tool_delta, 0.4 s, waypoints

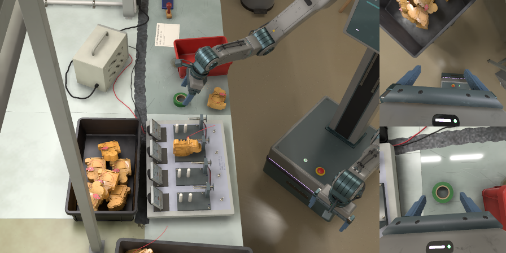R 63 1439 1212, -34 94 -2, -6 0 100, 86. L 528 1393 675, 0 100 0, -72 0 69, 110. Camera 2240, 5 81 59, 100 -6 0

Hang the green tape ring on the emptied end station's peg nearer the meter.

R500500535501502500496 L500500500500500500500
